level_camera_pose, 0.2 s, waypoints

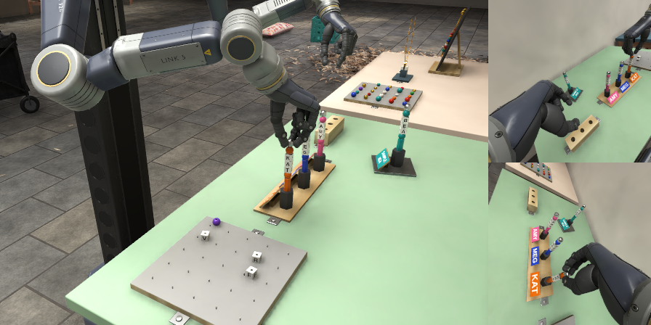R 91 337 737, 0 100 0, 90 0 44, 7, tips 14 35 124, 24 56 125, 6 57 126, -10 41 59, -21 41 54. L 241 282 1130, -21 91 -36, -63 15 76, 18, tips 15 -23 124, 15 -71 126, 6 -43 74, -10 -40 66, -21 -39 59. Base. Camera 487, 0 47 88, 100 0 0
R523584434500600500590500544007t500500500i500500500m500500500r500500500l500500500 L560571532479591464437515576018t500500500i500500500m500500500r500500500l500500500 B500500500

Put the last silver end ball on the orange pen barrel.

R523585434500600500599500517000t500506498i499498499m501499499r500500501l500500501 Li500501499
